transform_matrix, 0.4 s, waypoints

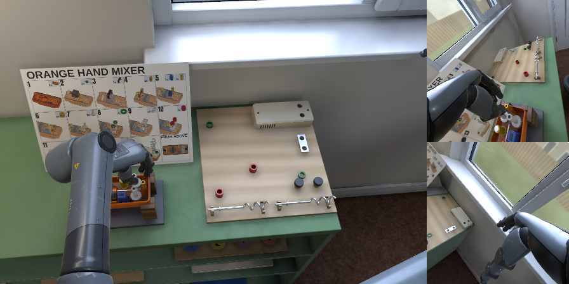R 421 -331 405, 0 0 -100, 100 -1 0, 96, tips 17 -13 122, 29 106 123, 6 107 125, -18 107 121. L 560 339 171, -3 -8 -100, -40 91 -7, 14, tips 17 -31 124, 25 -62 125, 6 -62 124, -13 -41 66. Camera 104 381 1011, 48 -24 -84, -41 -91 4
right matrix: 0.005 1.000 -0.001 0.421 1.000 -0.005 0.002 -0.331 0.002 -0.001 -1.000 0.405; gripper: 0.096; thumb: 0.017 -0.013 0.122; index: 0.029 0.106 0.123; middle: 0.006 0.107 0.125; ring: -0.018 0.107 0.121
left matrix: -0.916 -0.400 -0.026 0.560 -0.397 0.914 -0.084 0.339 0.057 -0.066 -0.996 0.171; gripper: 0.014; thumb: 0.017 -0.031 0.124; index: 0.025 -0.062 0.125; middle: 0.006 -0.062 0.124; ring: -0.013 -0.041 0.066

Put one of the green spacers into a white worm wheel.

right index: 0.029 0.106 0.124
left matrix: -0.916 -0.400 -0.024 0.562 -0.397 0.914 -0.085 0.337 0.056 -0.068 -0.996 0.173
